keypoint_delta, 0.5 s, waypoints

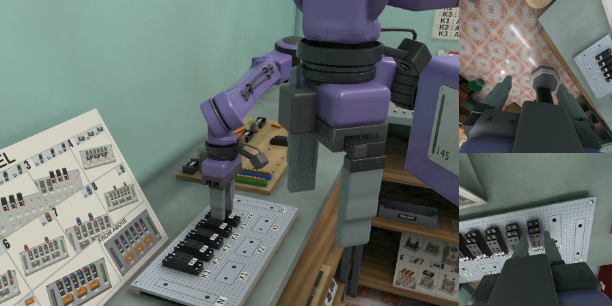R -13 499 876, 0 100 0, 40 0 92, 33. L 92 219 398, 0 100 0, -28 0 96, 94. Camera 549, 0 39 92, 100 -1 0

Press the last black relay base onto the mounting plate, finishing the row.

R534461587501501501500501502 L501500500499499500499500500
